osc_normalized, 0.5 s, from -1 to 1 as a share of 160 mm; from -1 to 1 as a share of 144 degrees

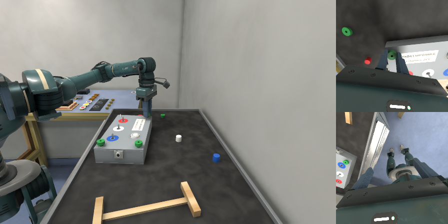R 283 51 1300, 0 0 -100, 0 -100 0, 110. L 206 558 1163, 1 1 -100, 42 -91 -1, 23. Base. Camera 778 105 1457, -65 66 -37, 70 71 3

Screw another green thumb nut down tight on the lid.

[0.000, 0.000, 0.000, 0.000, 0.000, 0.000, -1.00, 0.003, 0.006, 0.023, -0.001, -0.002, -0.008, 0.79, 0.000, 0.000, 0.000]
